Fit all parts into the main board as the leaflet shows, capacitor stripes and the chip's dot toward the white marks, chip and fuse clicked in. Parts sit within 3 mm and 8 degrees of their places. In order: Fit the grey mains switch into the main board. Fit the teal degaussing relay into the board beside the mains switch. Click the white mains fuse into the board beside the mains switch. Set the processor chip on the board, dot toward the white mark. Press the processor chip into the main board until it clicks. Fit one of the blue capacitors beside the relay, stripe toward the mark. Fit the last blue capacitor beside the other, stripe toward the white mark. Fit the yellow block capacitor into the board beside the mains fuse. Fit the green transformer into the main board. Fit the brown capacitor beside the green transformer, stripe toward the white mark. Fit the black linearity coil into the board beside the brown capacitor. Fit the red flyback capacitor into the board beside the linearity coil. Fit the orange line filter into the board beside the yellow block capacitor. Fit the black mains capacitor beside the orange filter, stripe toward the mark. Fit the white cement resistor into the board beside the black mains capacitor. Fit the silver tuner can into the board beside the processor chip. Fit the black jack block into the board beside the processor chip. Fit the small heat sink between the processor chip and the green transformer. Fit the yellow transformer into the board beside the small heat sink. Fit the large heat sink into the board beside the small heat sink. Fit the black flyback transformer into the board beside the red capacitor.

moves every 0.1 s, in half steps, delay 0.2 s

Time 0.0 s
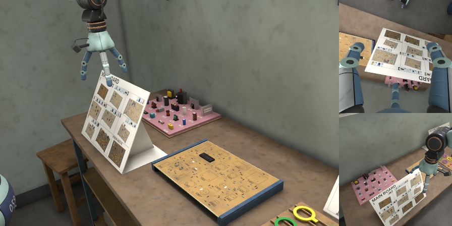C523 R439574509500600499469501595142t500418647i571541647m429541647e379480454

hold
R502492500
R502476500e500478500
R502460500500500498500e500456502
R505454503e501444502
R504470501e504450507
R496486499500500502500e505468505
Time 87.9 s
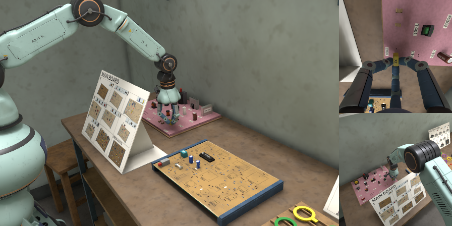C523 R489640552499600500599501513009t500487646i512508647m491505645e429520525

R541488404500452500500t500508497i494492496m504497498
R541496400500452500500t500508496i493492495m504496497
R535500399500452500500
R531500397498452499500m504497498
R527500397498454499500
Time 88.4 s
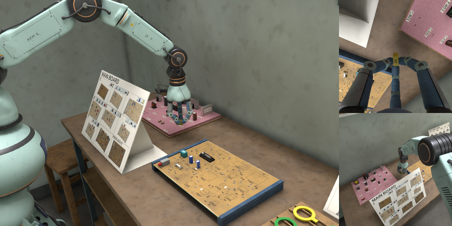C523 R499632529499600501584500554009t500488647i512507647m491505645e432516512

R521500396498454499500
R513500394500452500500
R505500393500452500500
R496500393498452499500i494491496m503497498
R487500397499452497500
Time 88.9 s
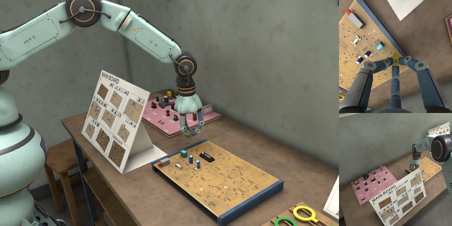C523 R506632501499600501553500585009t500488647i512507646m491505645e435518497

R475504398498452499500
R466510402498454499500
R466520420500460500500
R471530441500468500500
R482536469498478499500
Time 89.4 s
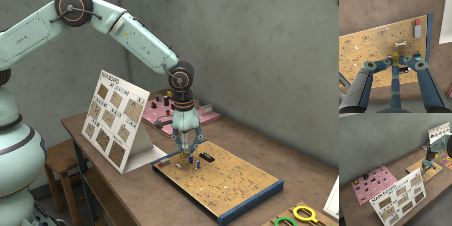C523 R501633473500600501511499599009t500488647i513507647m491505645e434515482

R494532490i495493496m501498499
R498518499t500506497i496494497m500498500
hold
R500500500500500500500
Rt500507497
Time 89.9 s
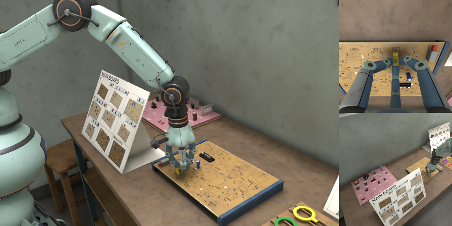C523 R497641465500600501494499600009t500488647i513507647m491505645e435517478

hold
hold
R502502501
R502506501497504501500
R502510501497506501500
R502510501499504502500
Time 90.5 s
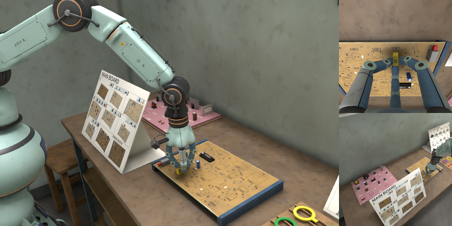C523 R497641465500600500494500600010t500488647i513507647m490505646e435518478

R500508500
R500508500
R500506500
R500506500
R500506500
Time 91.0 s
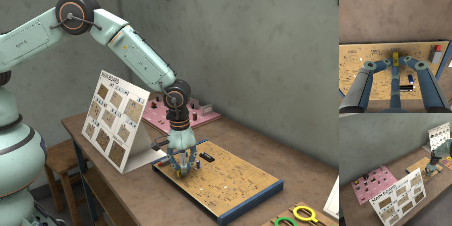C523 R497644465499600499497501600010t500488647i513507647m490505646e436520478

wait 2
Rt500506497i496494497m501500499
Rt500502499i498498499m501500500
Rt500499500i501500500m499500500
Rt500497500i503501500m497501500
Rt500495500i504502500m495502500
Rt500486500i512506500m488507501
Rt500488500i509505500
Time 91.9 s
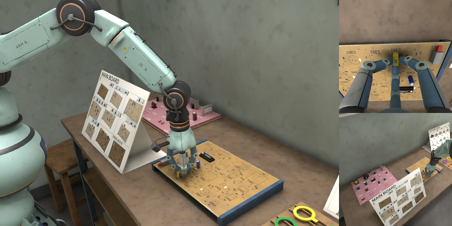C523 R497644465499600499497501600012t500486647i514508647m490505646e436520478

Rt500492500i505503500m492505501
Rt500498500m496503500
hold
hold
hold
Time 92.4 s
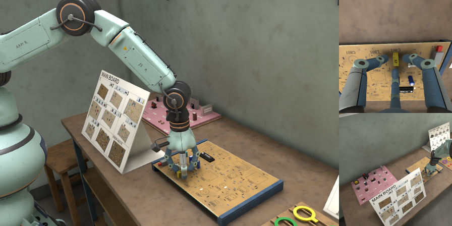C523 R497644465499600499497501600036t500473647i523513647m478512647e436520478

R500498500
R501484503
R498464508500498500500
R497462537500494500500
R497472572500490500500
R497482595500488500500
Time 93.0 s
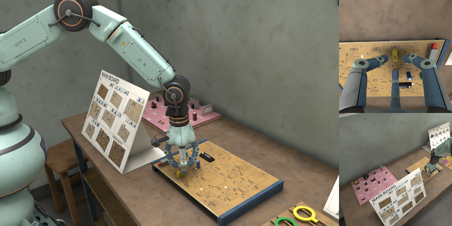C523 R497639466499600499496501600037t500473647i523513647m477513647e435518478

R497490604500486500500
R496496606500486500500
R496496606502486501500
R496498606502486501500
R498500606502486501500
